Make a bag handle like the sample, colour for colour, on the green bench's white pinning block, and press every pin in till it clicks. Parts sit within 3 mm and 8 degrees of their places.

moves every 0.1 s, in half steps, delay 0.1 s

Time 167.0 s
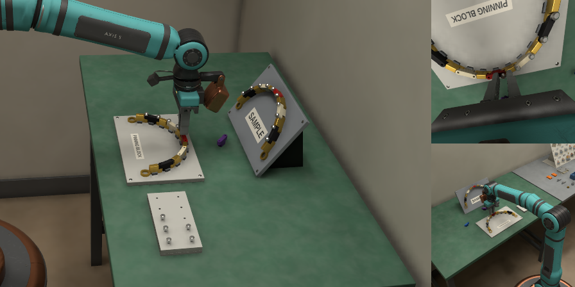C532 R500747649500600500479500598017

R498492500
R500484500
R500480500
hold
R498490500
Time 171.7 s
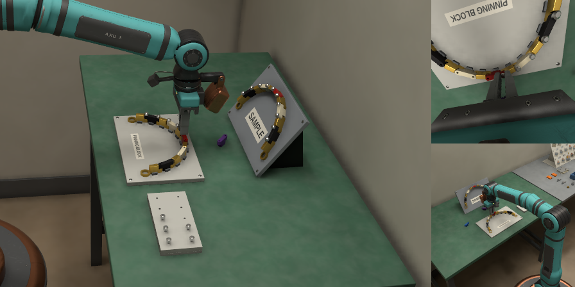C532 R501748649500600500479500598010

R498506500
R498506500
R498502498500500500513
hold
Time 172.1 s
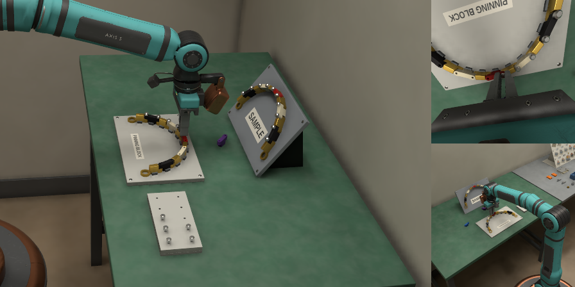C532 R501749649500600500479500598010

hold
R498498500
R498496500
R497480495
R497464487
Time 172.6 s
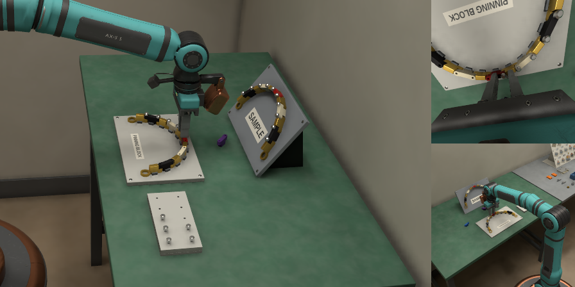C532 R501749649500600500479500598023

R493456459
R492458426
R487472391
R486482368
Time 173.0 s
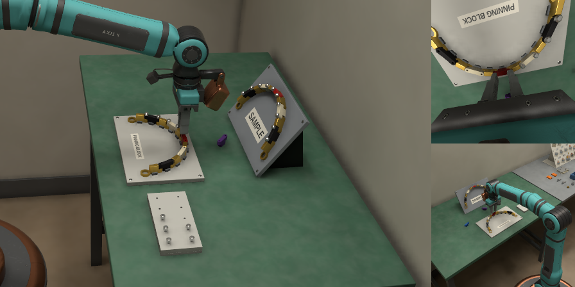C532 R500743643500600500479500598023

R485492355
R484494351
R484496351
R484498351
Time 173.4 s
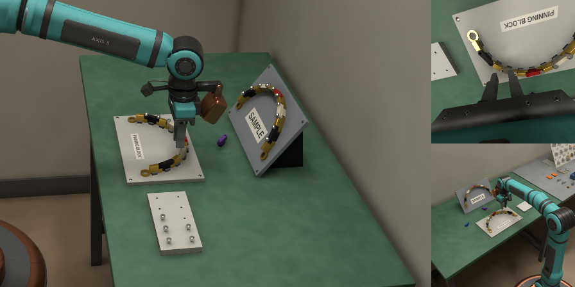C532 R498741621500600501479499598023

R484498349
R482500349
R482498349
R484500349
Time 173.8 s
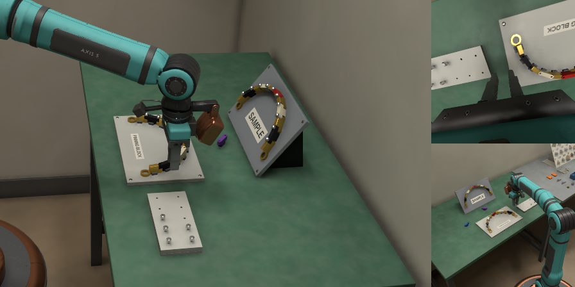C532 R495741594500600501479499598023

R484502351
R486510360
R487522391
R492532426
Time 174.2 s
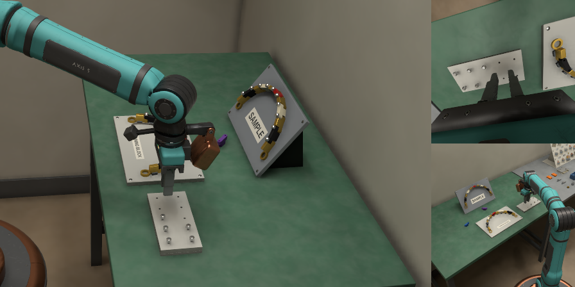C532 R493742573500600501479499598023

R494532462
R497524485
R498512498
hold
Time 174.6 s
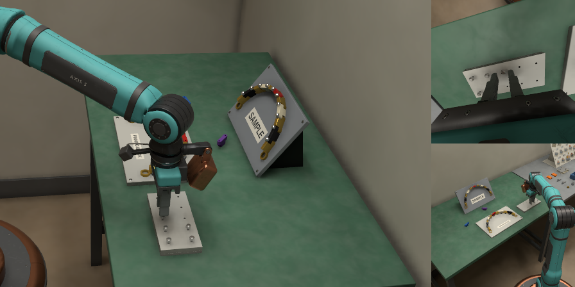C532 R492747563500600500479500598023

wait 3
R498498502
hold
R497498503
hold
hold
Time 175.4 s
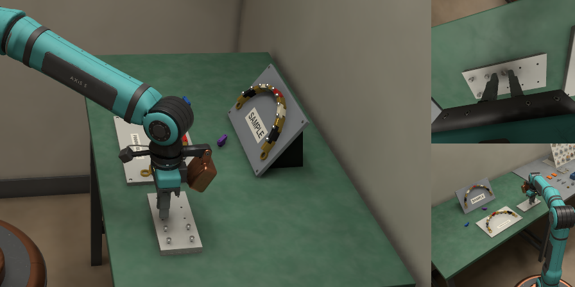C532 R492748563500600500479500598023

hold
hold
R500506502
R500514502
R500516502
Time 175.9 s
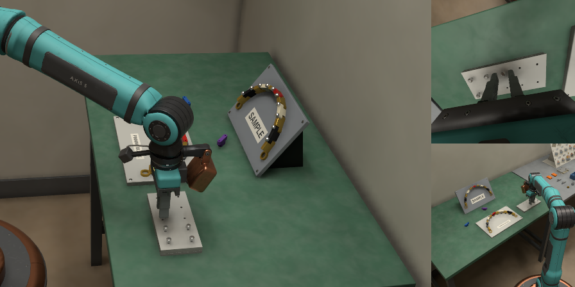C532 R492748563500600500479500598023

R498514502
hold
R498502500
hold
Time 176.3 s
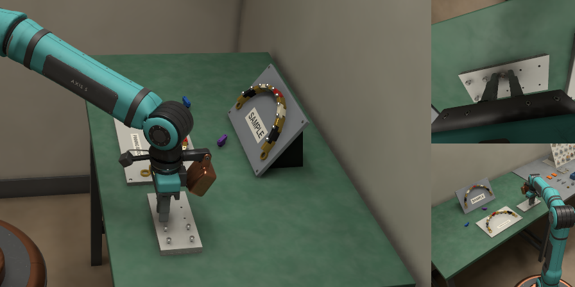C532 R492751563500600500479500598023

R500498500500500500477
hold
hold
R498498502
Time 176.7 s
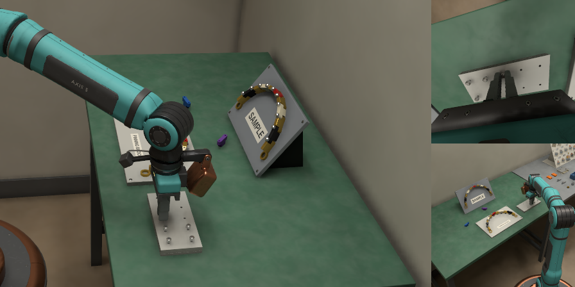C532 R492751563500600500479500598010

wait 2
R498484502
R499468504
R501444515
R501428533
R507432569
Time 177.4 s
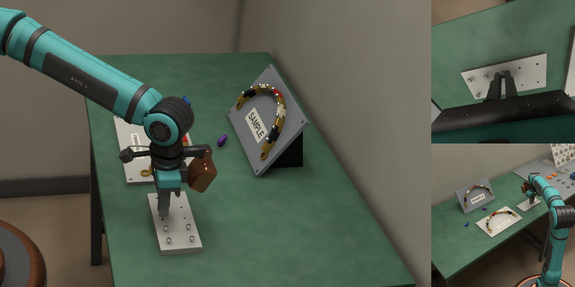C532 R493746564500600500479500598010

R512446605
R516468633
R515480645
R517490647
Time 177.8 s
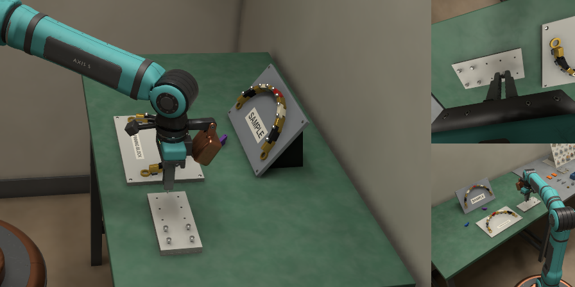C532 R495738581500600499479501598010

R517494647
R517498647
R516498649
R516500649
